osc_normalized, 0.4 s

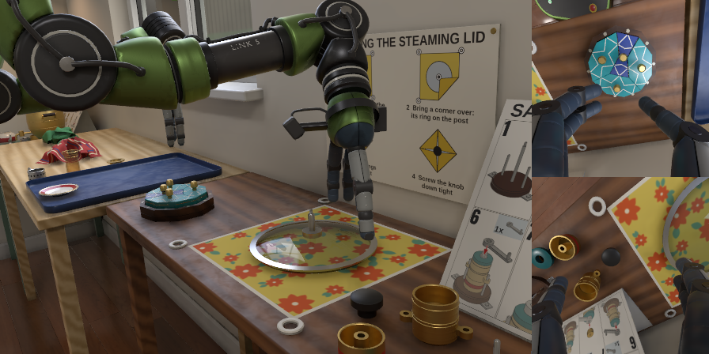R 598 -220 147, 0 0 -100, 18 98 0, 126, tips 0 -75 146, 12 74 147, -12 74 147. L 404 343 175, 0 0 -100, -3 100 0, 44, tips 0 31 145, 12 -30 147, -12 -30 146. Base. Camera 348 -803 368, 22 94 -26, 97 -24 -7

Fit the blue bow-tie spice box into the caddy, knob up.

done
